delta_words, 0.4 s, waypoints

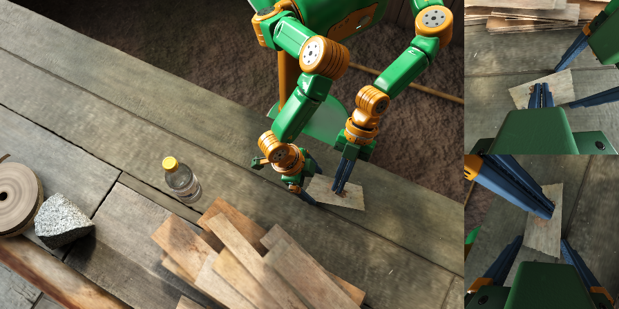R 77 1030 328, 40 91 -10, -25 1 -97, 72. L 130 1002 315, -29 77 -58, -89 2 46, 2. Camera 1045, -11 92 38, 99 12 0

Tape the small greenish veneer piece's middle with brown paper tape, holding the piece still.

R right 0 tipaway 0 close 9 L right 1 down 10 open 4
